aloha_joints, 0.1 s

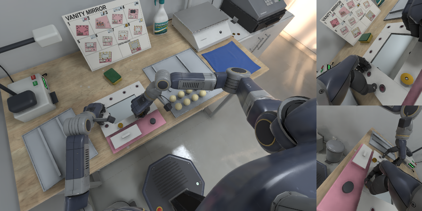R joints 28 60 -90 87 82 -57 -36, 425 32 925, -1 1 -100, 3 100 1, 0, tips 22 45 119, 17 53 123, 6 44 65, -10 42 58, -22 41 53. L joints 62 40 -77 97 40 -66 0, 513 206 922, 1 -1 -100, -93 38 -1, 50, tips 15 -15 124, 21 -80 126, 4 -79 125, -13 -80 122, -28 -82 109. Torso joints 656. Base. Camera 153 117 1611, 37 -24 -90, -49 -87 3
[1.082, 0.690, -1.343, 1.693, 0.692, -1.155, 0.003, 0.52, 0.015, -0.015, 0.124, 0.021, -0.080, 0.126, 0.004, -0.079, 0.125, -0.013, -0.080, 0.122, -0.028, -0.082, 0.109, 0.494, 1.046, -1.563, 1.520, 1.423, -0.998, -0.625, 0.00, 0.022, 0.045, 0.119, 0.017, 0.053, 0.123, 0.006, 0.044, 0.065, -0.010, 0.042, 0.058, -0.022, 0.041, 0.053, 0.656, 0.000, 0.000, 0.000]

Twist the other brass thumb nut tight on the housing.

[1.088, 0.676, -1.355, 1.677, 0.682, -1.138, -0.008, 0.52, 0.015, -0.013, 0.125, 0.020, -0.079, 0.125, 0.004, -0.078, 0.126, -0.013, -0.080, 0.122, -0.028, -0.082, 0.109, 0.493, 1.050, -1.559, 1.508, 1.427, -1.002, -0.636, 0.21, 0.016, 0.021, 0.123, 0.015, 0.072, 0.126, 0.006, 0.044, 0.073, -0.010, 0.041, 0.065, -0.021, 0.040, 0.059, 0.656, 0.000, 0.000, 0.000]
